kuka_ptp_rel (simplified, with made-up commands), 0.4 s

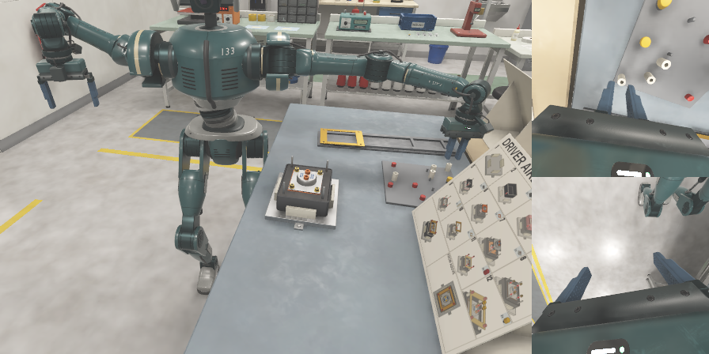R joints 41 115 -20 132 -61 94 -161, 250 -379 235, 0 0 -100, -18 98 0, 110. L joints 111 97 -113 46 -89 86 -54, 206 783 66, 1 -1 -100, -5 -100 1, 22. Torso joints 383. Base. Camera 1163 213 604, -83 -3 -56, -4 100 1

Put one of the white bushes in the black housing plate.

L: PTP_REL {A1 -1.83, A2 -0.18, A3 -4.78, A4 0.62, A5 4.88, A6 -5.03, A7 0.49}
L: GRIP(25.6)
